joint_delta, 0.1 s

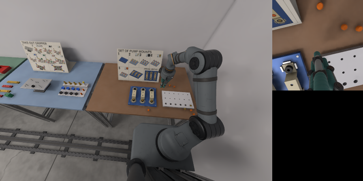R joints 60 -76 40 92 -15 56 -29, 534 -25 915, 1 0 -100, 50 -87 0, 12. Torso joints 765. Base. Head 5 56. Camera 10 175 1586, 56 5 -83, 9 -100 0

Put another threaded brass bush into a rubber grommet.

R456475499499499505567488
